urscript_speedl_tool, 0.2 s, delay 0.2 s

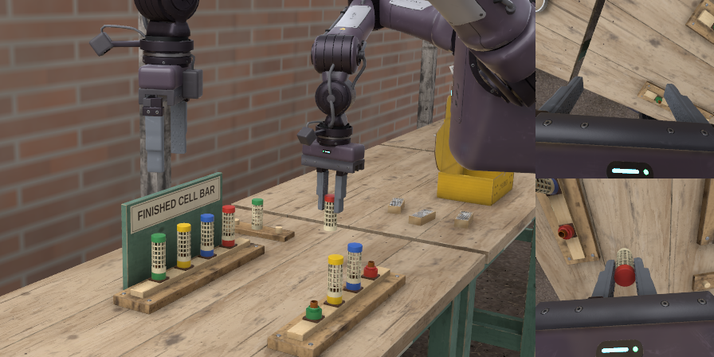R 129 408 1474, 0 100 0, -83 0 56, 24. L -129 226 1059, 0 100 0, 13 0 99, 110. Base. Camera 549, 1 24 97, 100 -2 0

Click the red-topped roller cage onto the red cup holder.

speedl(in_tool([0.054, -0.175, -0.021, 0.00, 0.00, 0.00]), a=5) # right
rq_move(255) # right
speedl(in_tool([0.000, -0.002, 0.001, 0.00, 0.00, 0.00]), a=5) # left
rq_move(0) # left
set_base([0.000, 0.000, 0.00])
